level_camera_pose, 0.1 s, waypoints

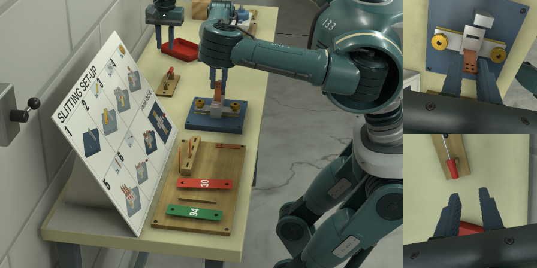R -103 784 1829, -1 100 0, -99 -1 16, 25. L 56 787 1567, -1 100 0, 99 1 -15, 18. Base. Camera 891, 1 52 86, 100 -1 0
R474696707499600500401499516025 L514697642499600500599501485018 B500500500

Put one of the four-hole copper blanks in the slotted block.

R474696707499600499401499516025 L514699642501600501599499484014
